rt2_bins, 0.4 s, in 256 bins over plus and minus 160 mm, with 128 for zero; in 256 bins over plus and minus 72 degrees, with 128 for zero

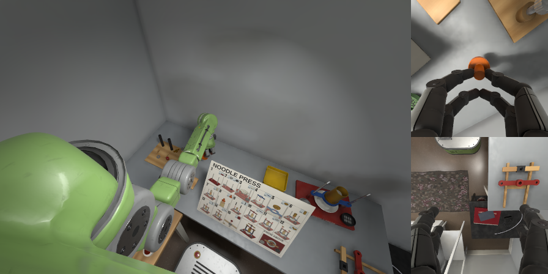R 206 -560 262, 0 0 -100, 100 1 0, 126, tips 18 -74 147, 18 74 147, -18 74 147, -18 -74 147. L 573 275 93, 1 0 -100, 62 79 0, 13, tips 18 14 146, 18 -15 146, -18 -6 143, -18 7 143. Base. Head 28 50. Camera 101 36 868, 56 30 -77, 47 -88 0

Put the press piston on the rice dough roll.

0 128 128 128 128 128 128 0 128 128 128 128 128 128 128 128 128 128 128 128 132 69 180 128 128 124 255 128 128 128 128 128 128 128 128 128 128 128 128 128 128 128 128 128
